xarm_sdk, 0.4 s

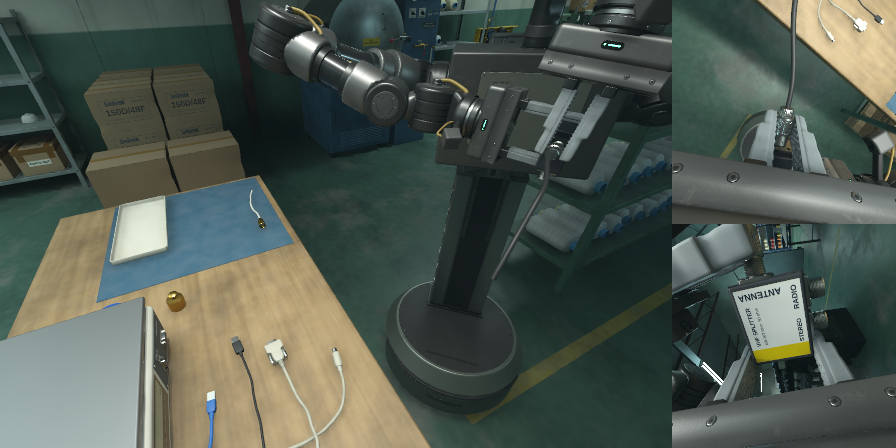R 441 5 341, 36 93 -7, 8 -11 -99, 55. L 526 -26 362, 18 -20 -96, -37 -92 12, 17. Camera 961 -152 513, -77 -29 -57, -33 94 -3
right.set_servo_cartesian([440.8, 4.6, 341.4, -94.3, -6.2, -20.4])
right.set_gripper_position(423)
left.set_servo_cartesian([525.7, -26.1, 361.8, 172.8, -14.1, -20.3])
left.set_gripper_position(133)

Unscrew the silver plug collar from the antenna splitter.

right.set_servo_cartesian([440.7, 4.2, 341.4, -94.2, -6.1, -20.4])
right.set_gripper_position(346)
left.set_servo_cartesian([524.9, -27.4, 361.7, 172.9, -14.1, -20.4])
left.set_gripper_position(210)
